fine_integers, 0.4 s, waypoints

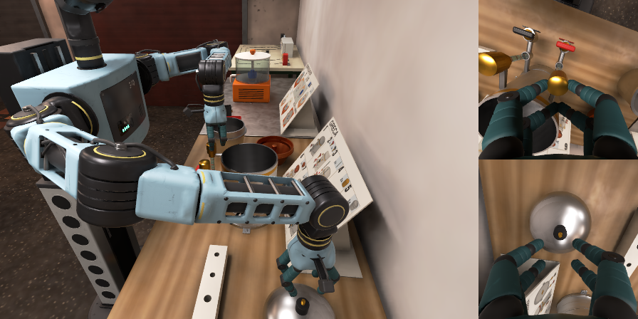R 590 -315 120, 1 0 -100, -99 -16 -1, 41, tips 19 -29 131, 19 28 131, -19 29 131, -19 -29 131. L 345 73 220, 0 -3 -100, -27 96 -2, 23, tips 19 19 130, 19 -20 131, -19 -5 125, -19 5 125. Base. Camera 492 -646 634, -9 83 -55, 100 10 -2
58956,-31530,12044,-23928,20276,-88,4083,1864,-2859,13117,1857,2844,13127,-1857,2853,13116,-1857,-2863,13099,34477,7287,21986,4253,-31081,393,2260,1865,1875,12982,1857,-2005,13055,-1857,-479,12505,-1857,478,12514,0,0,0

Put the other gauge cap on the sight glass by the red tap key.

58944,-31509,12060,-23929,20277,-89,4068,1864,-2873,13118,1857,2865,13127,-1857,2896,13112,-1857,-2877,13095,34393,7454,21958,5331,-30938,250,2721,1865,2221,13000,1857,-2347,13065,-1857,-831,12556,-1857,821,12556,-6,-1,-2
